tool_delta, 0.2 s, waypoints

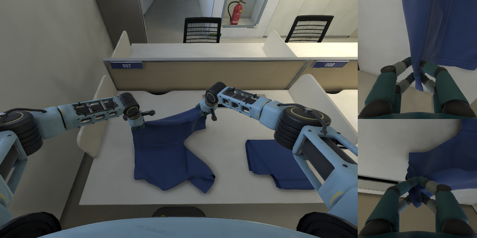R 139 641 497, -7 95 30, -97 0 -23, 0, tips 19 -2 131, 19 6 132, -19 8 130, -19 -9 130. L -202 641 408, -4 98 21, 20 21 -96, 0, tips 19 -1 129, 19 -14 134, -19 -8 133, -19 8 132. Base. Head 0 55. Camera 1572, 0 82 57, 100 0 0

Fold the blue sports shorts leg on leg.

R508502497500500500501t500529479i500458463m500464471r500537472 L499509498500500500500t500475482i500549461m500543463r500457464 B506500500 E500500
